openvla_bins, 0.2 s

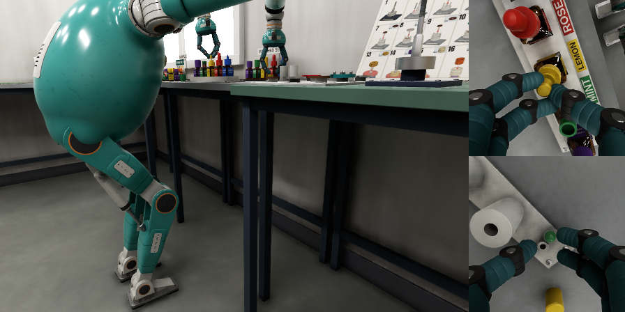R 154 -340 1103, 2 96 27, -100 -1 8, 18, tips 0 -18 146, 12 17 147, -12 17 147. L -104 -440 1214, 16 97 20, -97 19 -13, 0, tips 0 10 144, 12 -11 146, -12 4 141. Base. Camera 883, -2 -96 -28

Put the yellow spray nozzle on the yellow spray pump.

128 128 128 128 128 128 37 128 128 128 128 128 128 128 128 128 128 129 128 128 156 135 0 128 128 129 128 128 128 128 128 128 128 128 128
